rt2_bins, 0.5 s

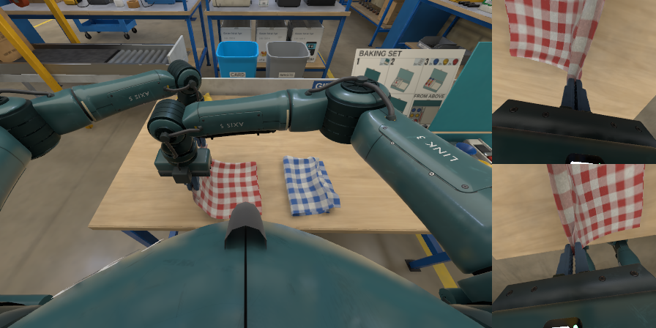R 362 139 130, 0 3 -100, 2 -100 -3, 6. L 525 142 128, -1 0 -100, -3 100 0, 2. Base. Head 0 52. Camera 105 0 544, 62 0 -78, 0 -100 0

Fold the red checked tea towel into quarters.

0 127 117 123 128 128 127 240 127 117 123 128 128 128 254 128 128 128 128 128
